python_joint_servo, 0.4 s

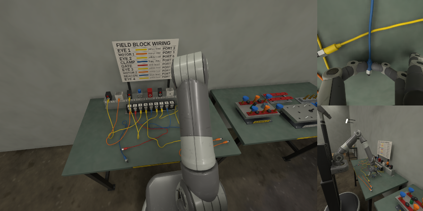R joints -6 39 -30 123 43 25 -61, 500 -179 5, 11 -7 -99, 98 -16 12, 7, tips 0 -18 157, 30 112 167, 0 13 160, -30 111 168. Torso joints 796. Base. Head -8 47. Camera 19 146 815, 67 -9 -73, -14 -99 0
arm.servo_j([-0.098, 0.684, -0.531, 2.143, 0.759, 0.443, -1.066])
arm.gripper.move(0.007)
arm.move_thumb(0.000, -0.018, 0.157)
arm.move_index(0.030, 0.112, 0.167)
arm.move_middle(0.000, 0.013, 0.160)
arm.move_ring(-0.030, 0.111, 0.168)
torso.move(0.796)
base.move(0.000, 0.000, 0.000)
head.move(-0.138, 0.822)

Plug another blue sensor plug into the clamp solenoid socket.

arm.servo_j([-0.164, 0.611, -0.589, 2.169, 0.676, 0.485, -1.036])
arm.gripper.move(0.000)
arm.move_thumb(0.000, -0.014, 0.156)
arm.move_index(0.030, 0.117, 0.163)
arm.move_middle(0.000, 0.005, 0.156)
arm.move_ring(-0.030, 0.112, 0.167)
